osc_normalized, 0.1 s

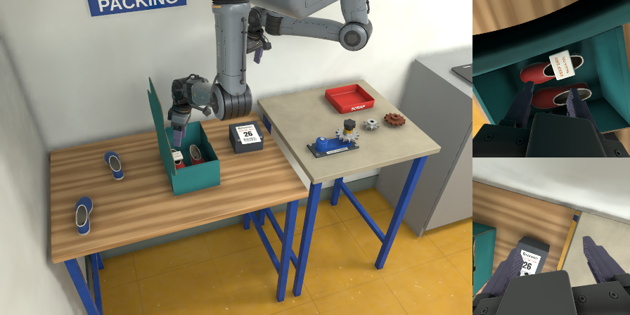R 330 -186 288, 17 2 -98, -7 -100 -3, 94. L 319 218 148, 8 15 -98, 53 -85 -9, 53. Base. Camera -623 979 1083, 50 -57 -65, -75 -66 0

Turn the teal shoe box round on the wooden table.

[0.000, 0.000, 0.000, 0.000, 0.000, 0.000, -1.00, -0.073, -0.001, 0.015, -0.002, 0.045, -0.280, -0.06, 0.000, 0.000, 0.000]
